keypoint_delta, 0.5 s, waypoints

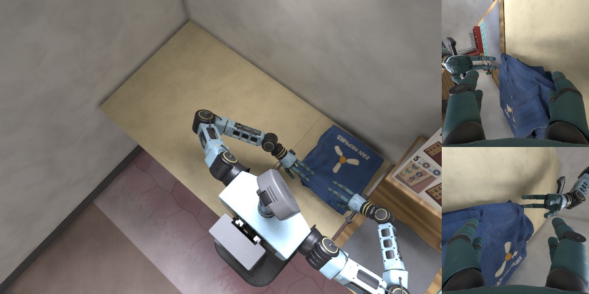R 361 1559 312, -62 57 53, -43 -82 37, 112, tips 18 -66 131, 19 66 131, -19 66 131, -19 -66 131. L 223 1597 413, 66 50 -56, -38 86 33, 112, tips 18 66 131, 19 -66 131, -19 -66 131, -19 67 132. Base. Camera 1700, -9 94 33, 100 9 0

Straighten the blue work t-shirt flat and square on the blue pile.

R500499496506492506521522505t500508503i500488504m500489504r500511504 L499493500500501500500501501t500500500i500500500m500500500 B500500500
